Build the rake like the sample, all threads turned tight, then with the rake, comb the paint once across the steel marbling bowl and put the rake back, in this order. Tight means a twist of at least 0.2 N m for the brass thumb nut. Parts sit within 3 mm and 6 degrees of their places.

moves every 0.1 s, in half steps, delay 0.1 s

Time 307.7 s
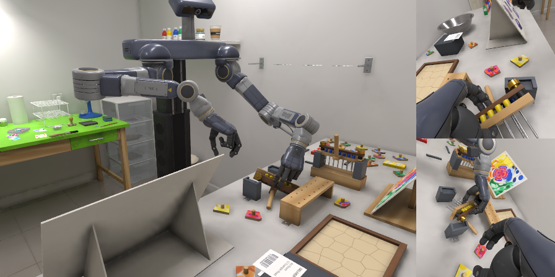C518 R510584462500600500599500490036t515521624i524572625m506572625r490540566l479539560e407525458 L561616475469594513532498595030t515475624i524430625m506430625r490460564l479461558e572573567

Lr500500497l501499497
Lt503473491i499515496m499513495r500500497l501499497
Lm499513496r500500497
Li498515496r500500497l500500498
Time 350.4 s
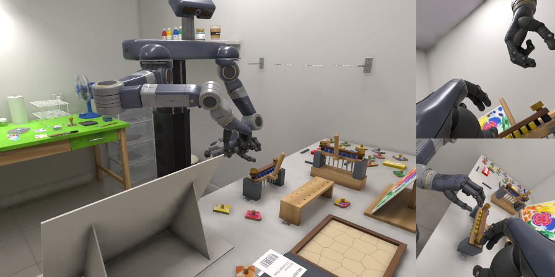C518 R522586468500600500580500560036t515521624i524572625m506572625r490540566l479539560e427536450 L544599501563536431473593524035t515478624i523428625m506428625r490460566l479461560e557591601

R517504510498464499500e548510491 L516478507521492527500
R517506510500462500500e545508492 L515480507521492527500
R517506510500462500500e552504493 L517480506522494525500
R517506510500464500500e551504494 L517480506522494525500
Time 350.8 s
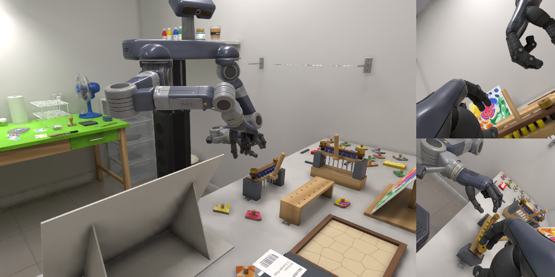C518 R526588470500600500557500582036t515521624i524572625m506572625r490540566l479539560e438537448 L548596503555562444451579538035t515478624i523428625m506428625r490460566l479461560e555592604

R517506510500464500500e550504496 L518482504522492525500
R516506509500464500500e554502498 L519484502521492527500
R514506508500464500500 L520486500521492527500
R514506508498464499500 L522490499522492525500
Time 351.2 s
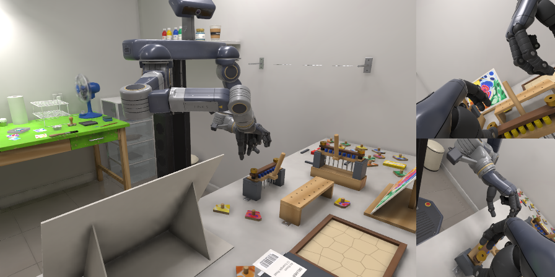C518 R529589471500600500536500593036t515521624i524572625m506572625r490540566l479539560e449538448 L551593503545578456436562545035t515478624i523428625m506428625r490460566l479461560e544596604

R514508508498466499500 L522494499522494523500
R512508508500468500500 L521496498521494522500
R512506508500466500500 L523500497521494522500e319498438
R514506508500464500500 L527502494520492524500e339474405
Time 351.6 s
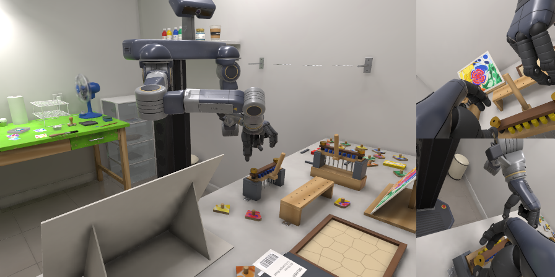C518 R533591473500600500511500599036t515521624i524572625m506572625r490540566l479539560e459538449 L556593503531591473424541550035t515478624i523428625m506428625r490460566l479461560e511599595

R516508507500464500500 L530500492520492524500e375456382
R516510507498464499500 L529502489522494525500e417448377
R515508507497466501500 L528502491522494525500
R514508508499466502500e550492516 L527502493521494522500
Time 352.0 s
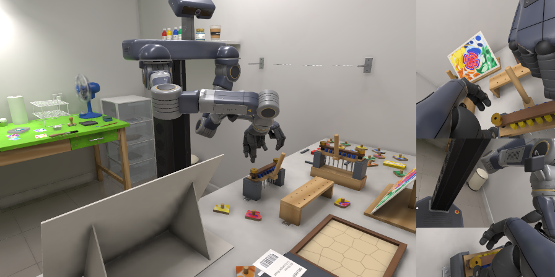C518 R536593474501600500483500599036t515521624i524572625m506572625r490540566l479539560e470538451 L561594501513599489415517551035t515478624i523428625m506428625r490460566l479461560e491588569

R512514508500472500500e540494514 L522508495516494518500e482450419
R508522506498480499500 L516518498509496513500e478456446
R502518505498490499500 L506518501506498507500e485474471
R498508504500496500500
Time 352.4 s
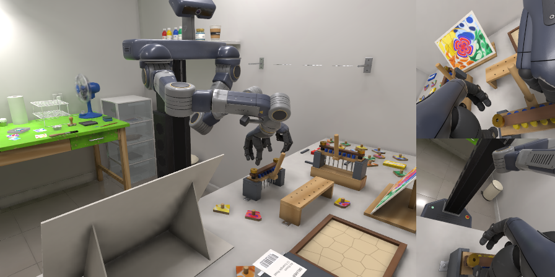C518 R538597475500600500465500594036t515521624i524572625m506572625r490540566l479539560e476537454 L565597500500600500413500549035t515478624i523428625m506428625r490460566l479461560e488580557

L499500502
hold
hold
L499500506496504498500
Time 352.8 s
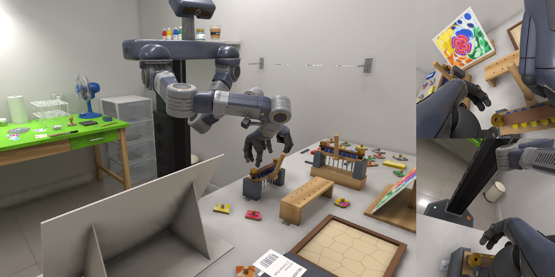C518 R538597475500600500464500593036t515521624i524572625m506572625r490540566l479539560e476538454 L565597500500600500413500549035t515478624i523428625m506428625r490460566l479461560e488580556

L499498508494508495500
L501494513489512491500
L499492517483518488500
L500494520480522486500
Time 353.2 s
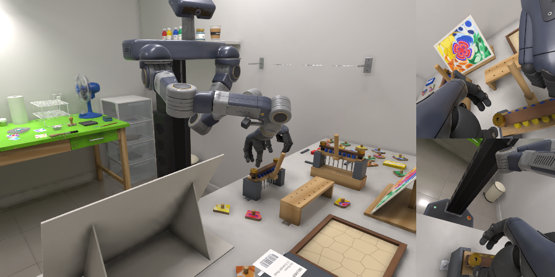C518 R538597475500600500464500593036t515521624i524572625m506572625r490540566l479539560e476538454 L566596502506600492418509556035t515478624i523428625m506428625r490460566l479461560e488585564

L501494522481524485500
L502496521481524485500
L501500518479524484500
L500500515478524486500e543530599
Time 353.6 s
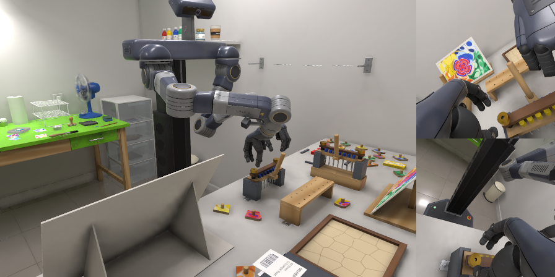C518 R538597475500600500464500593036t515521624i524572625m506572625r490540566l479539560e476538454 L566596505515596475431528567035t515478624i523428625m506428625r490460566l479461560e496595585

L501498513480522486500e509506568
L501500513482522487500
L501504513482522485500
L502506516481522485500
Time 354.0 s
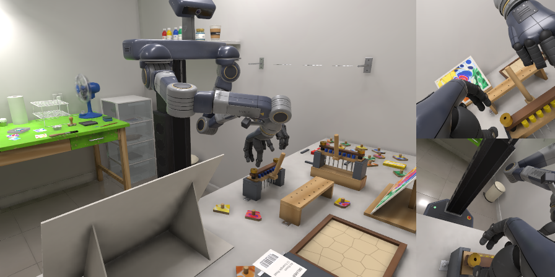C518 R538597475500600500464500593036t515521624i524572625m506572625r490540566l479539560e476538454 L567595507520588457450547573035t515478624i523428625m506428625r490460566l479461560e494594596

L503506517479524484500
L505506518479524484500
L506504516479524484500
L504504515481524485500
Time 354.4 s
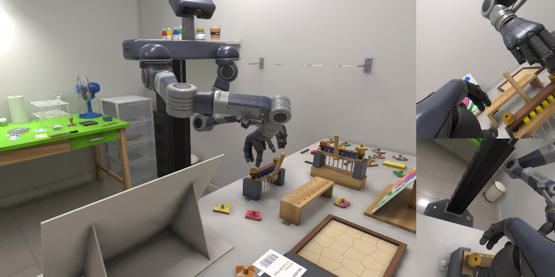C518 R538597475500600500464500593036t515521624i524572625m506572625r490540566l479539560e477538454 L568596509520577440470563571035t515478624i523428625m506428625r490460566l479461560e491593603

R499498502 L505502513484528486500
L504500511489530491500
L505498504498532495500
L502498501505534498500
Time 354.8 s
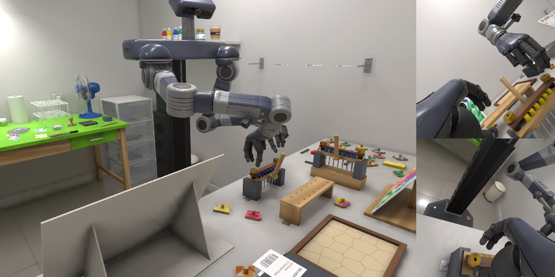C518 R538597475500600500464500593036t515521624i524572625m506572625r490540566l479539560e477538454 L569596511512573432488569572035t515478624i523428625m506428625r490460566l479461560e498595602

L502498501510536498500
L502498501512536499500
L502498501511534500500
L503498499511534500500
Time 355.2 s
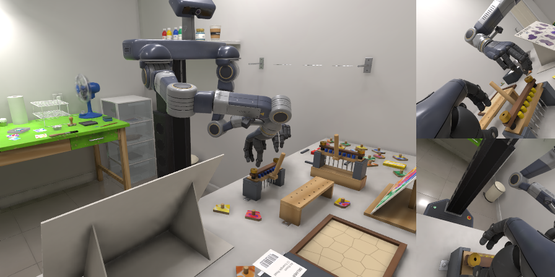C518 R538597475500600500464500593036t515521624i524572625m506572625r490540566l479539560e477538454 L569596511493578438511562577035t515478624i523428625m506428625r490460566l479461560e514599598

L503498499512534499500
L502498501510534498500
L500496500509534500500
L501498498507530499500
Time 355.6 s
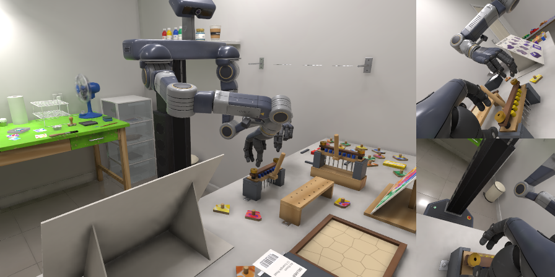C518 R538597475500600500464500593036t515521624i524572625m506572625r490540566l479539560e477537454 L569596511479582447531557576035t515478624i523428625m506428625r490460566l479461560e530599593

L500498500505524498500
L499498502504516500500
hold
L497498501500502500500
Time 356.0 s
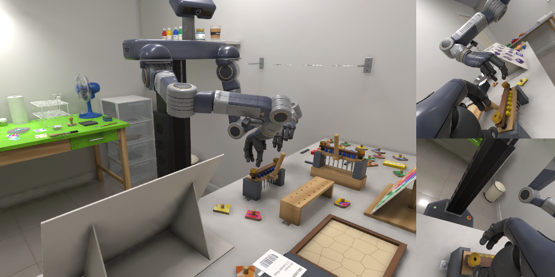C518 R538597475500600500464500593036t515521624i524572625m506572625r490540566l479539560e476537454 L569596511474584452539555574035t515478624i523428625m506428625r490460566l479461560e537598591

hold
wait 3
L498500499
hold
hold
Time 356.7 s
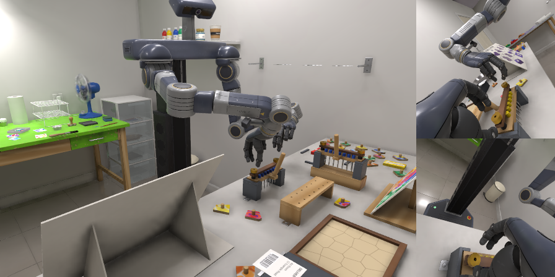C518 R538597475500600500464500593036t515521624i524572625m506572625r490540566l479539560e476537454 L569596510474584452539555574035t515478624i523428625m506428625r490460566l479461560e537598591

hold
Le510498511
Le516496523
Le518496523
Le518496523
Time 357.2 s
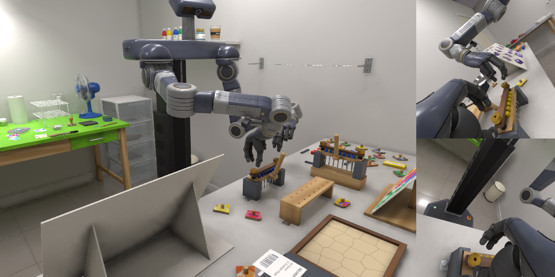C518 R538597475500600500464500593036t515521624i524572625m506572625r490540566l479539560e476537454 L569596510474584452539555574035t515478624i523428625m506428625r490460566l479461560e539598595

Le520494524
Le523492528
Le524492529
Le525490531
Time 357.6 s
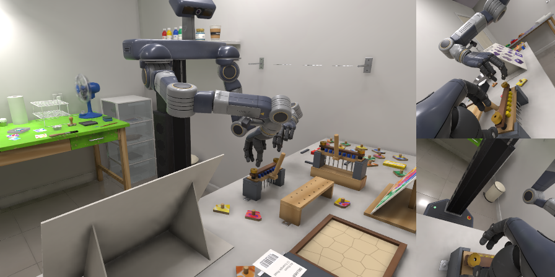C518 R538597475500600500464500593036t515521624i524572625m506572625r490540566l479539560e476538454 L569596510475584452539555574035t515478624i523428625m506428625r490460566l479461560e543596601

Le529488533
Le531484534
L497498501e534480535
Le537476539
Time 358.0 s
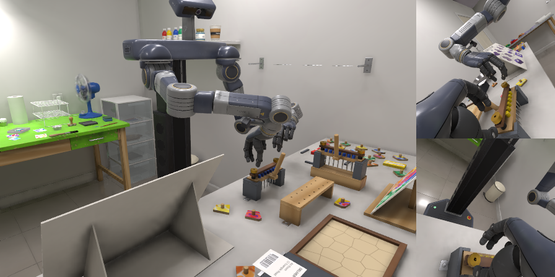C518 R538597475500600500464500593036t515521624i524572625m506572625r490540566l479539560e476537454 L569596510474584452539555574035t515478624i523428625m506428625r490460566l479461560e549593609

Le540472538
Le541470536
Le529478524
hold
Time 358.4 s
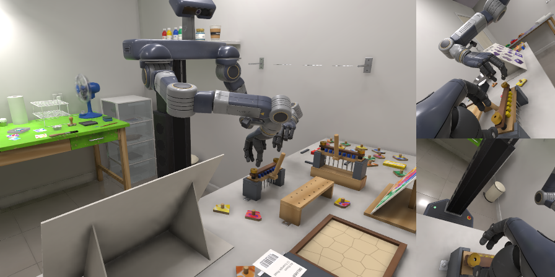C518 R538597475500600500464500593036t515521624i524572625m506572625r490540566l479539560e476538454 L569596511475584452539554574035t515478624i523428625m506428625r490460566l479461560e557588616

hold
R497502501 L496500498502494501500
R497506501 L496500498506486501500
R497510501 L495498498508478501500
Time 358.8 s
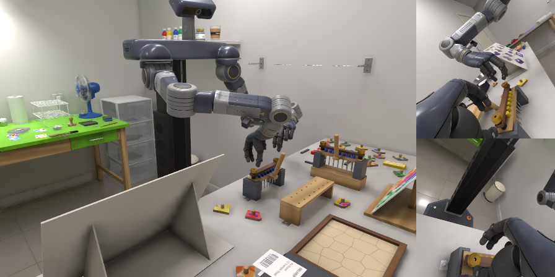C518 R538597475500600500464500593036t515521624i524572625m506572625r490540566l479539560e476538454 L569596510476584452536554576035t515478624i523428625m506428625r490460566l479461560e555588617

R497508501 L494498495510474502500
R497504501 L494498495514470504500
L494498495514468504500e484504506
L494496493514468504500
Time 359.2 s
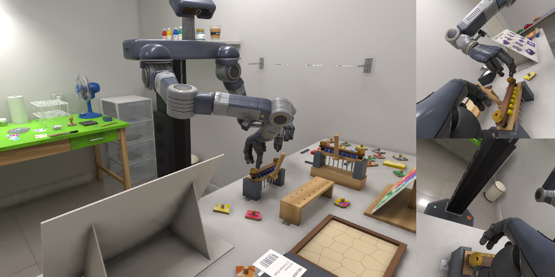C518 R538599475500600500464500593036t515521624i524572625m506572625r490540566l479539560e477539454 L568596509484588456515546587035t515478624i523428625m506428625r490460566l479461560e550590618

L494496493514468504500
L494498493512466503500
L494498495512466503500
L494498493514466504500
